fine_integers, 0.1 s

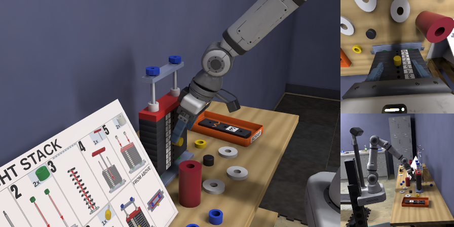R 500 -74 954, 39 -10 -91, 25 97 0, 80. Camera 347 801 1378, 19 -90 -39, -98 -21 0
49967,-7433,95424,3484,27062,-731,7958

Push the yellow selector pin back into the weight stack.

46661,-7957,99450,3541,27559,-650,7957
